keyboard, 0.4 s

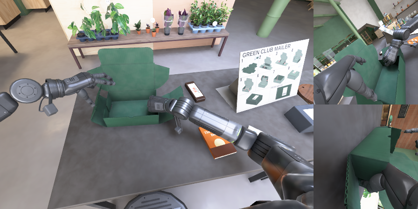R -2 566 475, -3 60 80, -99 6 -8, 0, tips 17 37 124, 21 50 125, 6 49 125, -10 43 55, -22 42 51. L -214 407 393, 39 87 31, -65 50 -58, 96, tips 15 12 123, 24 -106 124, 6 -106 125, -10 -40 66, -22 -39 59. Base. Head -10 48. Camera 596, 1 77 64, 100 -1 0

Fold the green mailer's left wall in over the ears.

L> a50 r8 w15 i12 e20 l3
